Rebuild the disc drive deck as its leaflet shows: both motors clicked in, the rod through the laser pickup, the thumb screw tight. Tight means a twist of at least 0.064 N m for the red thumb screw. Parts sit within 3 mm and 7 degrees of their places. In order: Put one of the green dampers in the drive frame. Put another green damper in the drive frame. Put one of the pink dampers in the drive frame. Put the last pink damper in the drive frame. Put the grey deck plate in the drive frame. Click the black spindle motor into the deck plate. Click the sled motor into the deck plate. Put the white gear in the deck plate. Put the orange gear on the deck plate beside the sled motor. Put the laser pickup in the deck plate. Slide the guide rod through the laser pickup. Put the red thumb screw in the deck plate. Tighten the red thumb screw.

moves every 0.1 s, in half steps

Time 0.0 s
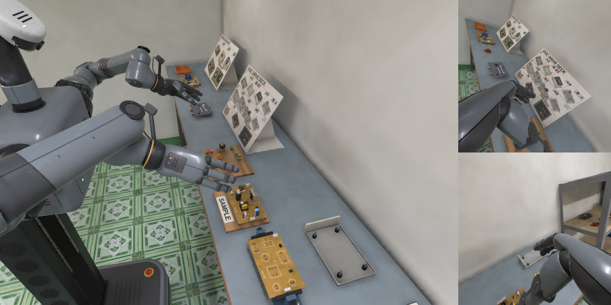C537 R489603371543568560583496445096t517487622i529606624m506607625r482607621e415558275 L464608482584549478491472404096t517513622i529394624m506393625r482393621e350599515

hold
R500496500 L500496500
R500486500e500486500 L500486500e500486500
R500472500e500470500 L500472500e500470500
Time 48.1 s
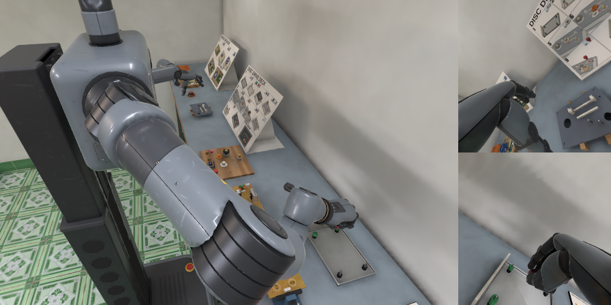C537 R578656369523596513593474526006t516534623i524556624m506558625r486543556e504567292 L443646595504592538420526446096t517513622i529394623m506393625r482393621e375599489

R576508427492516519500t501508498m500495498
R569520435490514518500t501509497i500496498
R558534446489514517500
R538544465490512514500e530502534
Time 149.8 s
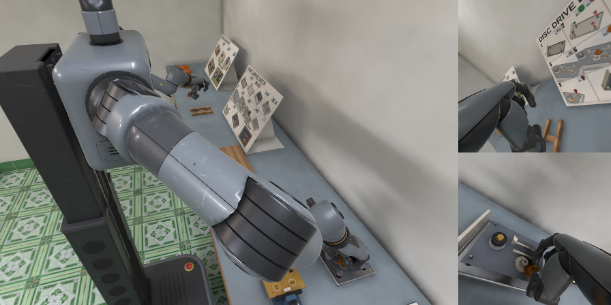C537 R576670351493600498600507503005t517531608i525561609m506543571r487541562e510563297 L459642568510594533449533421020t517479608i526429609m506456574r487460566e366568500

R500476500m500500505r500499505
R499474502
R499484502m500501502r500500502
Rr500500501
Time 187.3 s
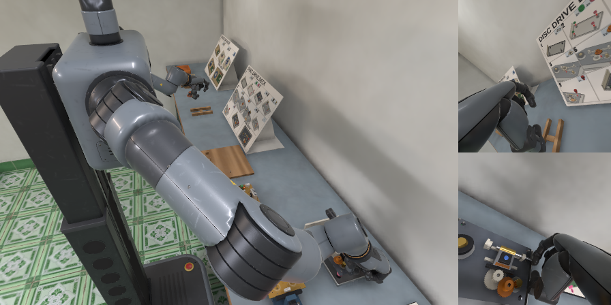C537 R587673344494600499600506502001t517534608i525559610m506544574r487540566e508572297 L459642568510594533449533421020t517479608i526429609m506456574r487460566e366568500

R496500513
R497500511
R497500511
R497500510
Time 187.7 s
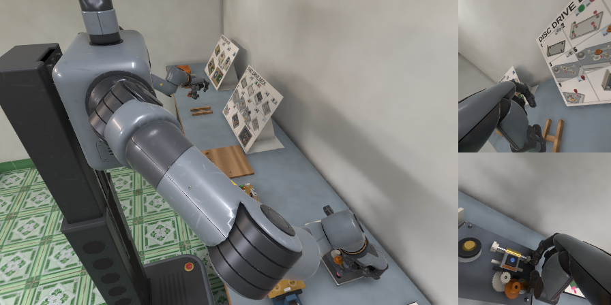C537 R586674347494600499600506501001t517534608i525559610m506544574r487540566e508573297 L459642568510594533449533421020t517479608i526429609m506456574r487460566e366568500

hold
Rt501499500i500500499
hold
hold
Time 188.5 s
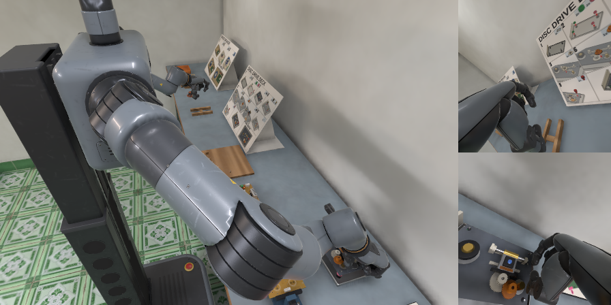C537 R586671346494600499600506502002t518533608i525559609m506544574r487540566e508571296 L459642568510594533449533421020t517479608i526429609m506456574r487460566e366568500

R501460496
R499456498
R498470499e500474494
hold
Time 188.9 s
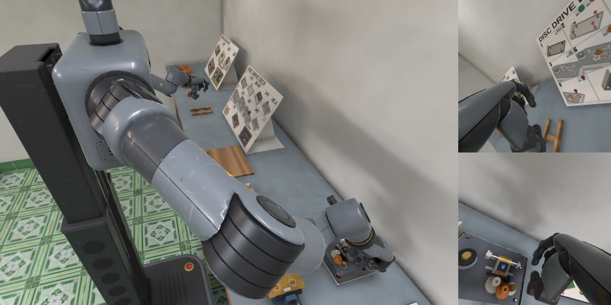C537 R586663346495600499600505502002t517533608i525559609m506544574r487540566e507566294 L458642568510594533449533421020t517479608i526429609m506456574r487460566e366568500

hold
hold
hold
Ri500501501
Rt500497504i500505506m500500504
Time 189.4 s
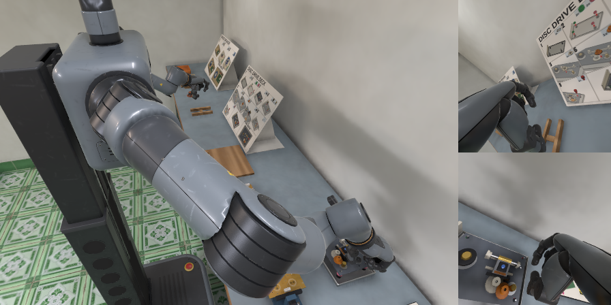C537 R586663346494600499600506502002t517533608i525559609m506544575r487540566e507566295 L459642568510594533449533421020t517479608i526429609m506456574r487460566e366568500

Rt499485513i501520515m500502521
Rt499468516i503536515m500523542
Rt500463510i503537508m500555543
Rt501471502i503527499m500554527
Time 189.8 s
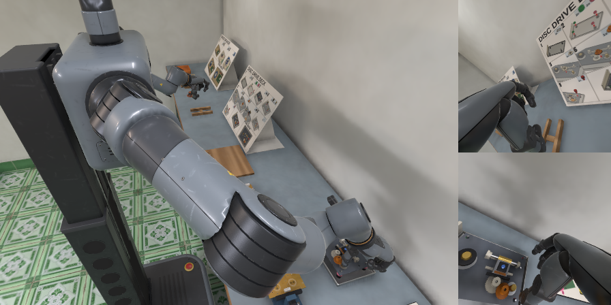C537 R586664346494600499600506502074t516499624i528599625m506579623r487540566e507566295 L459642568510594533449533421020t517479608i526429609m506456574r487460566e366568500

Rm500537508
Rt501492498m500518500
Ri500502499
hold
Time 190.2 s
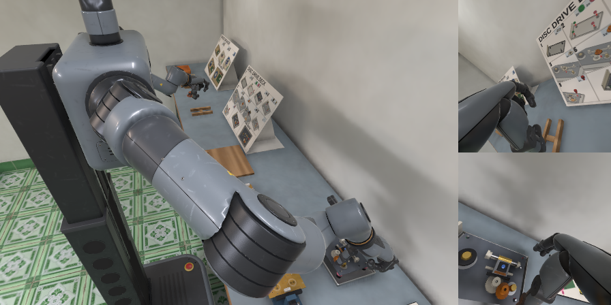C537 R586664346494600499600506502096t517487622i529604624m506606625r487540566e507566295 L459642568510594533449533421020t517479608i526429609m506456574r487460566e366568500

hold
R486476512504494495500t500507502i500500501m500499500
R468456530508490488500t500514502i500495500m500493500
R449460543509488484500t500517501i499489500m500488500
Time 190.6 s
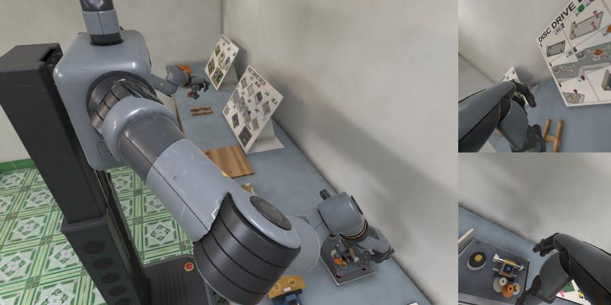C537 R582658350500600502600500506087t517497624i528599625m506602625r487540566e504563292 L459642568510594533448533421020t517479608i526429609m506456574r487460566e366568500

R438478554509486484500t500513500i499488500m500488500
R434490560509486484500t499510500i499489500m500488500
R434498562507486483500t499511500i499489500m500488500
R434502562506486485500t500515500i499489500m500488500
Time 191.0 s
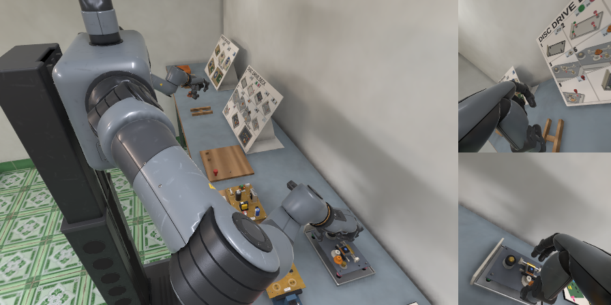C537 R569655363512599508598487516057t517512624i527584625m506587625r487540566e499565288 L459642568510594533449533421020t517479608i526429609m506456574r487460566e366568500

R435502564506486487500t500513500i499489500m500488500e492522498
R436502562505486489500t500510500i499488500m500488500e499522504
R436502562502486492500t500508500i499488500m500488500
R436502562499486496500t500502500i499494500m500493500
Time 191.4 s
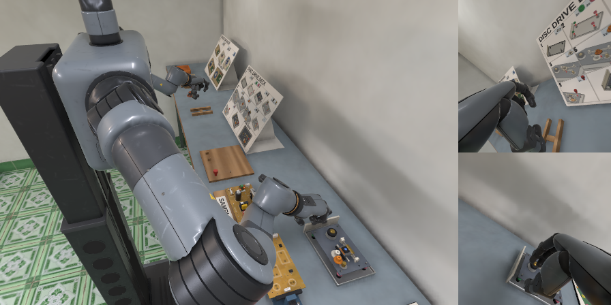C537 R555655377518598512594479526029t517524624i526569625m506572625r487540566e498571288 L459642568510594533449533421020t517479608i526429609m506456574r487460566e366568500

R436502562499486498500t500503500i500496500m500495500
R436502562499486498500t500501499i500497499m500498499
R437502563497486497500t501506499i500496499m500497499r500500498e512536522
R437502563497486497500t500501500i500499500m500499500r500500501e515534525
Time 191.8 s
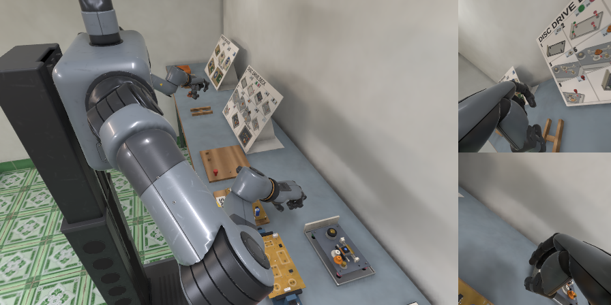C537 R541656390519597512591478536022t517528623i525565624m506568624r487540565e500578292 L459642568510594533449533421020t517479608i526429609m506456574r487460566e366568500

R438500561497486497500t500503500i500499500m500498500r500500499
R436500562498486499500t500498500i500502500m500499500r500500501
R436502562498486499500
R436502560497486497500e511544541
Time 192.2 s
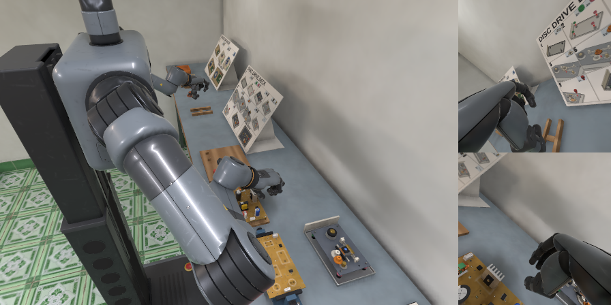C537 R527656404520597513586477545023t517527623i525567624m506567624r487540566e502587299 L459642568510594533449533421020t517479608i526429609m506456574r487460566e366568500

R438500561497488497500e513542546
R437500563498488499500e510544549
R437500563498486499500e508544550
R437500563496486501500e508542557
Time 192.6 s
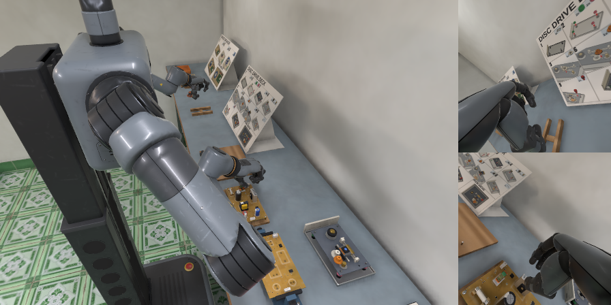C537 R514656417520597513581477554024t517526623i525567624m506567624r487540566e504597309 L459642568510594533449533421020t517479608i526429609m506456574r487460566e366568500

R437500563493486504500e508538563
R437500563491486508500e507534567
R439500563490486512500e507532569
R439500563490486514500e505530573
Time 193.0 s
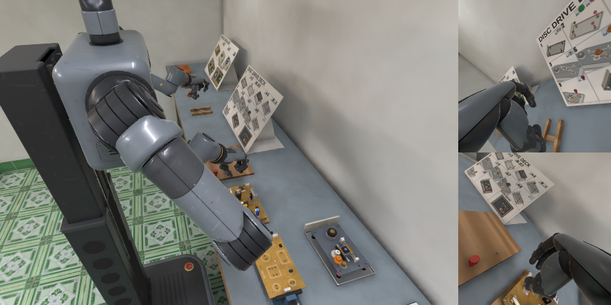C537 R500656431512599508576486563024t517526623i525567624m506567624r487540566e505605323 L459642568510594533449533421020t517479608i526429609m506456574r487460566e366568500

R439502563490486514500e503526574
R440506561492486514500e497522572
R444514556492486514500e493518567
R458524544492488512500e493514550
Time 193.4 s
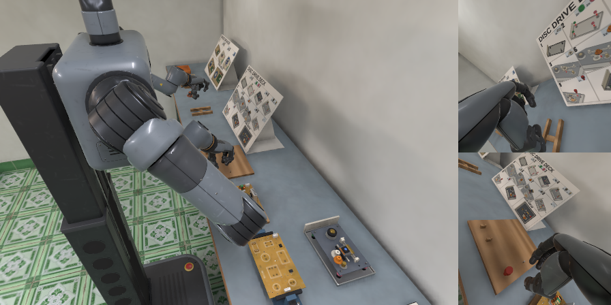C537 R488658443502600501570498571024t517526623i525567624m506567624r487540566e505610339 L459642569510594533449533421020t517479608i526429609m506456574r487460566e366568500

R472530529495492509500e493510531
R487522515498496506500
hold
hold
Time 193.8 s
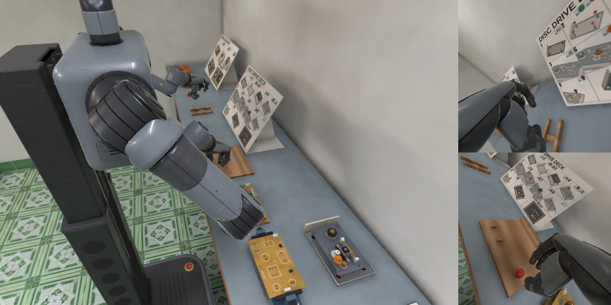C537 R485662446499600499568501573024t517526623i525567624m506567624r487540566e504611344 L459642568510594533449533421020t517479608i526429609m506456574r487460566e366568500

hold
R489520507
R483542516
R486542512
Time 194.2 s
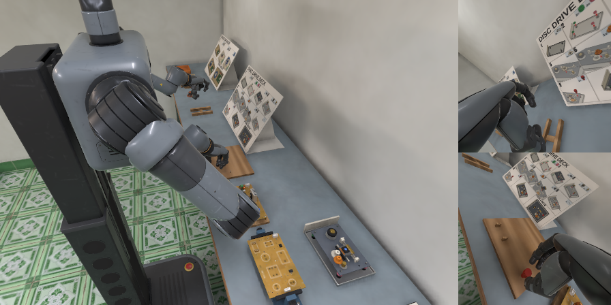C537 R483667448499600499568501573024t517526623i525567624m506567624r487540566e502613345 L459642568510594533449533421020t517479608i526429609m506456574r487460566e366568500

R494532505
R501518498
R501506498
hold
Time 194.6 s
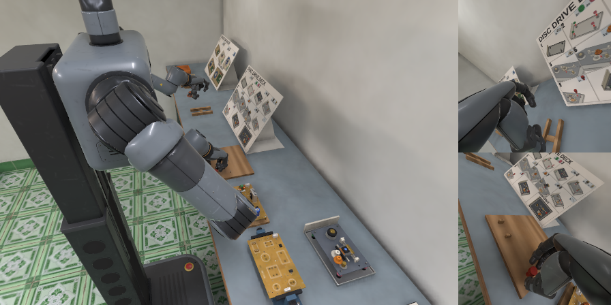C537 R483671448499600500568501573024t517526623i525567624m506567624r487540566e500614346 L459642568510594533449533421020t517479608i526429609m506456574r487460566e366568500

hold
Rt500502500i500499500m500498500
Rt500504500i500497500m500496500
Ri500497500
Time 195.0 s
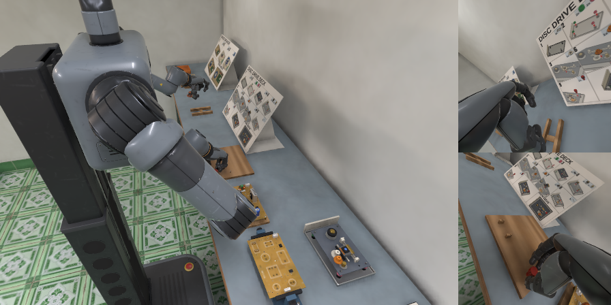C537 R482671448499600500568501573019t517529623i525565624m506564624r487540566e500614346 L459642569510594533449533421020t517479608i526429609m506456574r487460566e366568500

Rt500503500i500496500m500496500
Rt500503500i500496500m500496500
Ri500496500m500496500
Rt499503500i500496500m500496500
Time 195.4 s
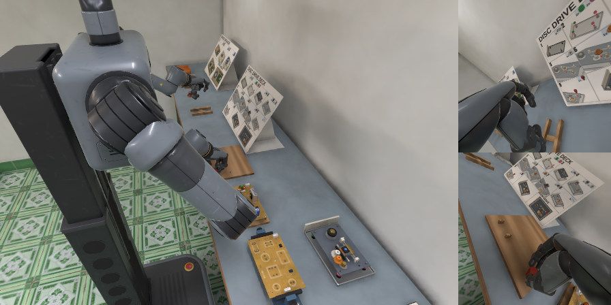C537 R482671448499600500568501573012t517532623i525561624m506560624r487540566e501614346 L459642568510594533449533421020t517479608i526429609m506456574r487460566e366568500

Rt499503500i500496500m500496500
Rt500498500i500496500m500501500
Rt501503499i500499499m500499499
Rt501511497i500497499m500496498r500500498
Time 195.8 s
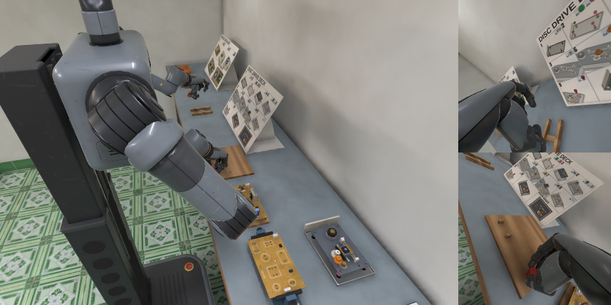C537 R483671448499600500568501573011t517531623i525559624m506559624r487540566e501614346 L459642568510594533449533421020t517479608i526429609m506456574r487460566e366568500

Rt501514496i500496498m500494498r500500497
R500498500
R500488500i500494498m500493497r500500497
R500474500r500500497e510492503
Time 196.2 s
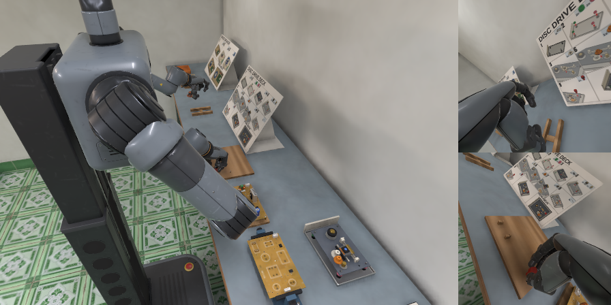C537 R483669448499600500568501573008t517534623i525559624m506559624r487540563e501614346 L459642568510594533449533421020t517479608i526429609m506456574r487460566e366568500

R500464500t501510497e513490504
R500460500r500500497
R498474499
hold
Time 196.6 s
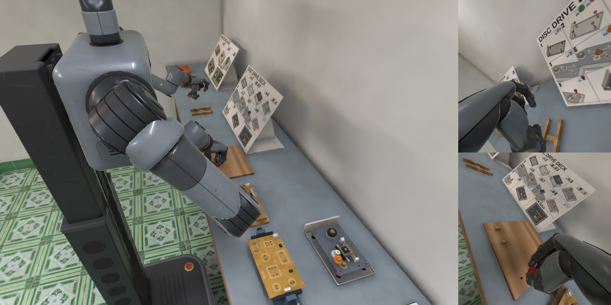C537 R482663448499600500568501573008t517534623i525559624m506558624r487540559e503612346 L459642568510594533449533421020t517479608i526429609m506456574r487460566e366568500

Rr500501498
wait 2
Rr500501499
R509484492501500496500
R518458480504504493500
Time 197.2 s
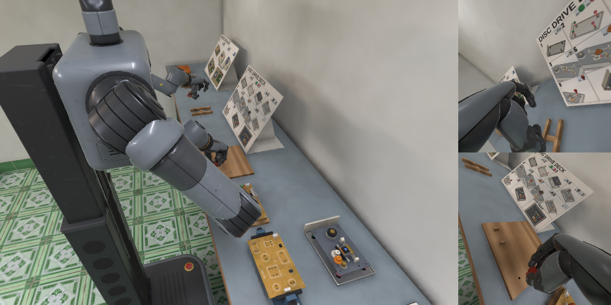C537 R484660447501600500568499573008t517534623i525559624m506558624r487542557e503612346 L459642569510594533449533421020t517479608i526429609m506456574r487460566e366568500

R538450463507506490500
R557464442508508488500t501511496r500501499e521472431
R571480429508508488500t501513496i499493498m500493497e519464414
R577492425510508488500t501515495i499492497m500492496e512460405
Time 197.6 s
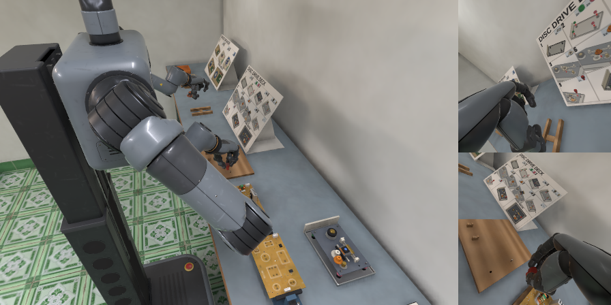C537 R497653435509599506572489569008t517534623i525559624m506558624r486543556e507607332 L459642568510594533449533421020t517479608i526429609m506456574r487460566e366568500

R579498425509510490500e505458407
R578500427507510492500t501515495e497456412
R576500427506510493500e494450417
R576500427503508497500e494444423
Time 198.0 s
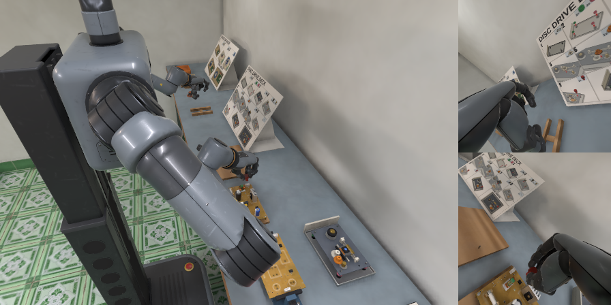C537 R514653419515598511576481563008t517534623i525559624m506558624r486543556e507597313 L459642568510594533449533421020t517479608i526429609m506456574r487460566e366568500

R581500426502508499500e491440431
R580500428502510501500e489440438
R578498427500510500500e487440446
R578498427500510500500e485442452
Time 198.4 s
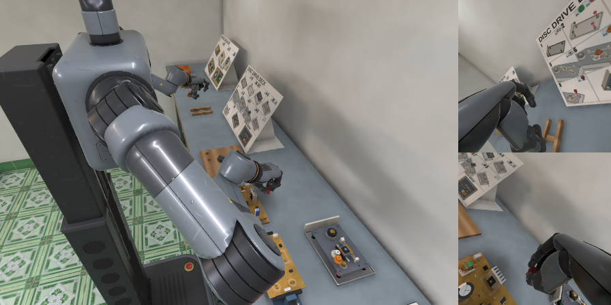C537 R529653405516598511579481558008t517534623i525559624m506558624r486543556e504584299 L459642568510594533448533421020t517479608i526429609m506456574r487460566e366568500

R578500427502510501500
R580500428502508501500
R578500427502508501500
R581500426502510501500
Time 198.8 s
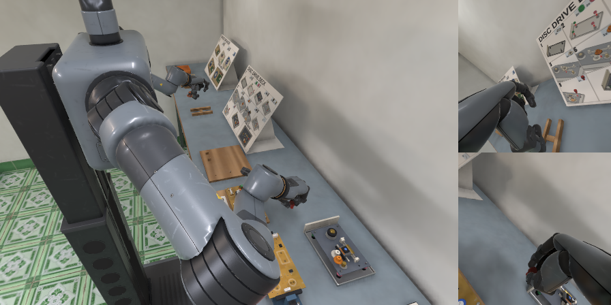C537 R548653388516598511583481552008t517534623i525559624m506558624r486543556e501573291 L459642568510594533449533421020t517479608i526429609m506456574r487460566e366568500

R581500426499510502500e491462483
R578498427499510502500e495464488
R579498430499508504500e500468494
R580498428495508509500e508464500
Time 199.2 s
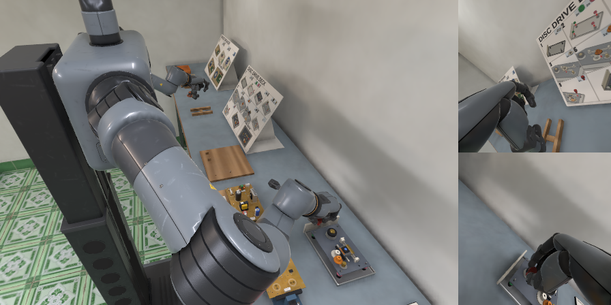C537 R565653372513599509587484546008t517534623i525559624m506558624r486543556e499566288 L459642568510594533449533421020t517479608i526429609m506456574r487460566e366568500

R582498428495510511500
R582500428494510513500
R577506431492508512500
R570512440493508510500
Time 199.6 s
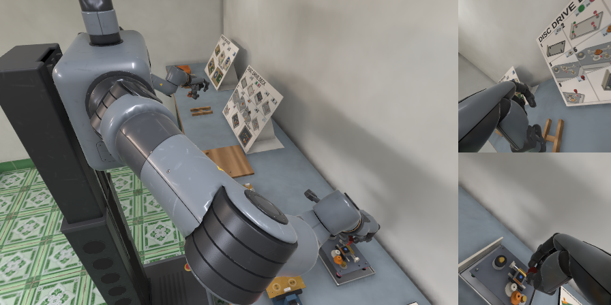C537 R582654356504600504591494541008t517534623i525559624m506558624r486543556e503560290 L459642568510594533449533421020t517479608i526429609m506456574r487460566e366568500

R554522451493508510500
R537532467493506508500
R520530483494504505500
R508516494
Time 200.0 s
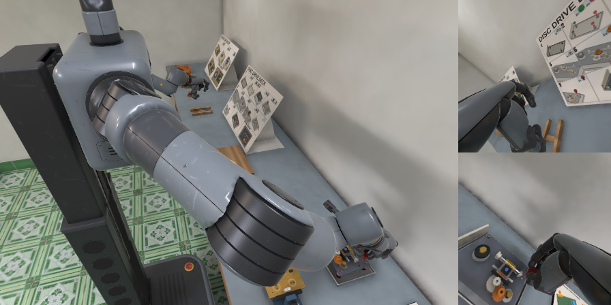C537 R589660350499600500593501538008t517534623i525559624m506558624r486543556e508560295 L459642568510594533449533421020t517479608i526429609m506456574r487460566e366568500

hold
hold
hold
hold
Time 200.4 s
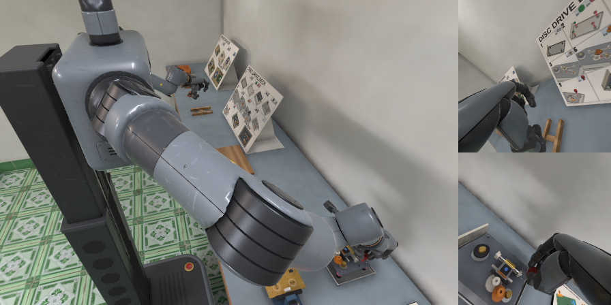C537 R589660350499600500593501537008t517534623i525559624m506558624r486543556e508561295 L459642568510594533449533421020t517479608i526429609m506456574r487460566e366568500

Re490518493
Re484530489
Re481536488
Re480540490
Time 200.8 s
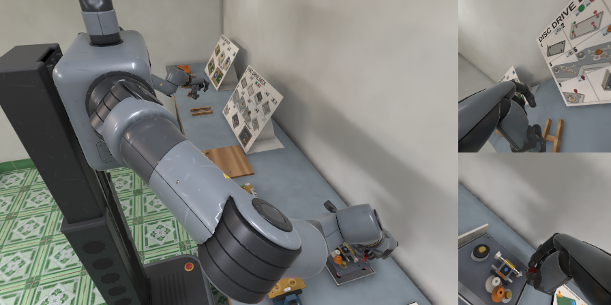C537 R589660350499600500593501537008t517534623i525559624m506558624r486543556e506566293 L459642568510594533449533421020t517479608i526429609m506456574r487460566e366568500

Re479544492
Re477544493
Re476548495
Re475552499
